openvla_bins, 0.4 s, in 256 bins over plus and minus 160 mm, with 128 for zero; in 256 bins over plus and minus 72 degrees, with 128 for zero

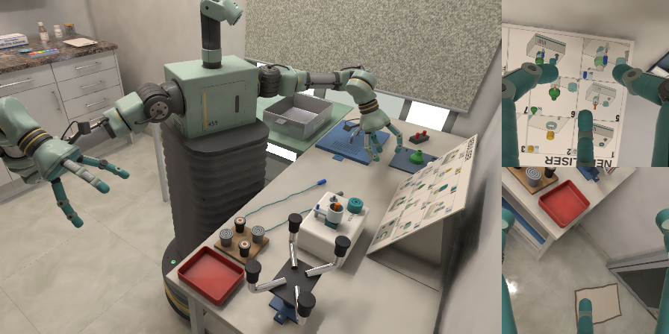R -323 59 685, 73 66 19, -24 51 -83, 142, tips 0 -82 147, 71 41 147, -71 41 147. L 444 -50 1054, 41 88 25, 1 -28 96, 62, tips 0 39 147, 34 -19 146, -34 -20 147. Base. Camera 705, 4 -82 -57

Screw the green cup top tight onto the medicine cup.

128 128 128 128 128 128 255 128 128 128 128 128 128 128 128 128 185 111 188 133 108 126 112 128 128 128 128 128 128 128 128 128 128 128 128
